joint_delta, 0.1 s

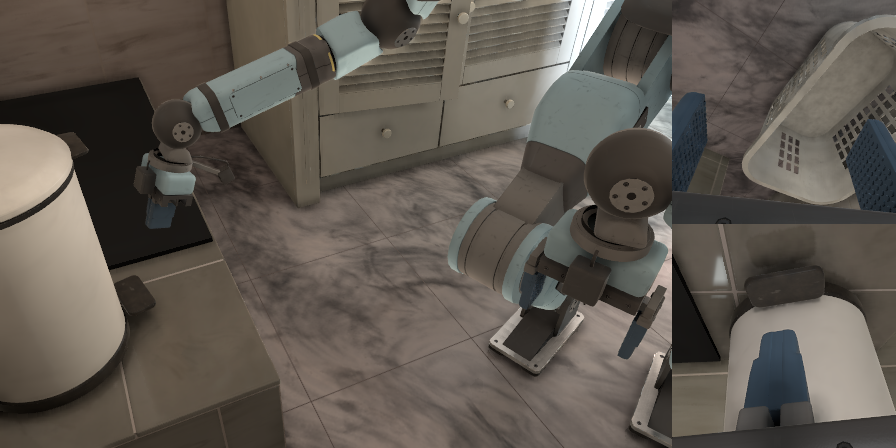R joints 2 30 12 66 34 -55 -12, 500 -661 174, 37 -8 -93, 21 98 0, 0. L joints 36 15 -74 100 39 -95 75, 414 -7 324, 0 0 -100, 0 100 0, 94. Torso joints 140. Camera 886 61 761, -60 -51 -62, -64 76 0

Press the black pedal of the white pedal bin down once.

R499496508504496494496501 L503500499503503498503500 T491
